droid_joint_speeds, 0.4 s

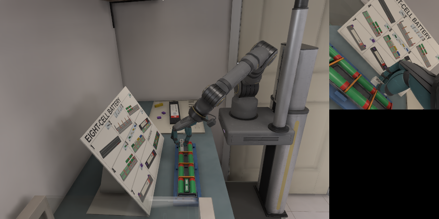R joints -98 38 -51 90 -6 43 64, 389 398 948, 3 0 -100, 100 -2 3, 7, tips 13 29 104, 18 48 106, 3 50 105. Torso joints 511. Base. Camera 373 1068 1389, 10 -91 -41, -100 -8 -6

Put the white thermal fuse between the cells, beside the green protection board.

[0.20, 0.43, 0.17, -0.75, 0.12, 0.36, 0.12, 1.00, 0.000, 0.000, 0.000, 0.000, 0.000, 0.000, 0.000, 0.000, 0.000, 0.000, 0.000, 0.000, 0.000]
